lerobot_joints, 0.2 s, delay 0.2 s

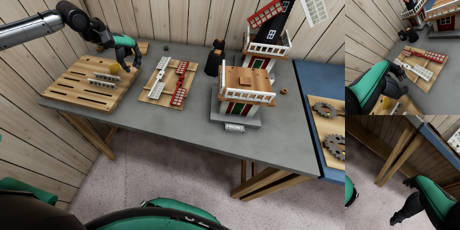R joints -54 5 40 109 78 -41 -63, 115 -449 669, 1 1 -100, 100 0 1, 96, tips 15 -12 123, 21 106 124, 4 106 125, -13 107 122, -28 104 102. L joints 79 78 -76 107 84 -52 3, 517 313 972, 1 0 -100, -90 44 -1, 20, tips 15 -29 124, 24 -64 126, 6 -64 125, -10 -40 66, -21 -39 59. Torso joints 271. Base. Head 17 49. Camera 115 23 1315, 55 19 -81, 29 -96 -3
{"right_j1.pos": -53.6, "right_j2.pos": 5.2, "right_j3.pos": 40.4, "right_j4.pos": 108.8, "right_j5.pos": 78.2, "right_j6.pos": -41.1, "right_j7.pos": -63.4, "right_grip.pos": 100, "right_thumb_x.pos": 15.0, "right_thumb_y.pos": -12.1, "right_thumb_z.pos": 123.0, "right_index_x.pos": 21.1, "right_index_y.pos": 105.7, "right_index_z.pos": 124.2, "right_middle_x.pos": 4.0, "right_middle_y.pos": 106.4, "right_middle_z.pos": 125.3, "right_ring_x.pos": -12.5, "right_ring_y.pos": 106.8, "right_ring_z.pos": 121.6, "right_little_x.pos": -28.1, "right_little_y.pos": 104.4, "right_little_z.pos": 102.2, "left_j1.pos": 79.2, "left_j2.pos": 78.1, "left_j3.pos": -75.8, "left_j4.pos": 106.8, "left_j5.pos": 83.9, "left_j6.pos": -51.9, "left_j7.pos": 3.1, "left_grip.pos": 21, "left_thumb_x.pos": 14.6, "left_thumb_y.pos": -29.4, "left_thumb_z.pos": 124.5, "left_index_x.pos": 24.1, "left_index_y.pos": -64.4, "left_index_z.pos": 125.6, "left_middle_x.pos": 6.1, "left_middle_y.pos": -64.2, "left_middle_z.pos": 125.2, "left_ring_x.pos": -9.7, "left_ring_y.pos": -40.0, "left_ring_z.pos": 65.7, "left_little_x.pos": -21.0, "left_little_y.pos": -38.8, "left_little_z.pos": 59.3, "t1.pos": 270.5, "forward.pos": 0.0, "left.pos": 0.0, "turn_left.pos": 0.0, "pan.pos": 17.2, "tilt.pos": 48.8}

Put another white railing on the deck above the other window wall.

{"right_j1.pos": -53.6, "right_j2.pos": 5.2, "right_j3.pos": 40.4, "right_j4.pos": 108.8, "right_j5.pos": 78.1, "right_j6.pos": -41.1, "right_j7.pos": -63.4, "right_grip.pos": 100, "right_thumb_x.pos": 14.9, "right_thumb_y.pos": -12.0, "right_thumb_z.pos": 123.1, "right_index_x.pos": 21.1, "right_index_y.pos": 105.6, "right_index_z.pos": 124.3, "right_middle_x.pos": 3.9, "right_middle_y.pos": 106.3, "right_middle_z.pos": 125.3, "right_ring_x.pos": -12.6, "right_ring_y.pos": 106.7, "right_ring_z.pos": 121.6, "right_little_x.pos": -28.2, "right_little_y.pos": 104.3, "right_little_z.pos": 102.2, "left_j1.pos": 74.1, "left_j2.pos": 85.3, "left_j3.pos": -77.0, "left_j4.pos": 104.3, "left_j5.pos": 77.0, "left_j6.pos": -45.7, "left_j7.pos": 14.5, "left_grip.pos": 20, "left_thumb_x.pos": 14.6, "left_thumb_y.pos": -29.3, "left_thumb_z.pos": 124.5, "left_index_x.pos": 24.1, "left_index_y.pos": -64.0, "left_index_z.pos": 125.6, "left_middle_x.pos": 6.0, "left_middle_y.pos": -63.5, "left_middle_z.pos": 125.2, "left_ring_x.pos": -9.8, "left_ring_y.pos": -40.6, "left_ring_z.pos": 65.3, "left_little_x.pos": -21.1, "left_little_y.pos": -39.3, "left_little_z.pos": 59.1, "t1.pos": 270.5, "forward.pos": 0.0, "left.pos": -0.2, "turn_left.pos": 0.0, "pan.pos": 17.1, "tilt.pos": 48.7}
